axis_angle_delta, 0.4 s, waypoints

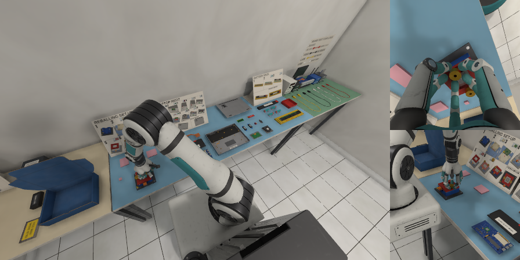R 447 319 67, 0 0 -100, -10 100 0, 32, tips 0 -24 146, 23 -8 146, 14 19 146, -15 20 146, -23 -7 146. Base. Camera 13 160 916, 59 -25 -77, -39 -92 0

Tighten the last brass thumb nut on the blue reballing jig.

position: 0.0 0.0 0.0; rotation: 0.00 0.00 1.00 48.6; gripper: 3.1; thumb: 0.0 0.1 0.0; index: 0.0 0.0 0.0; middle: -0.1 -0.1 0.0; ring: 0.0 0.0 0.0; little: 0.0 0.0 0.0
base: 0.0 0.0 0.0
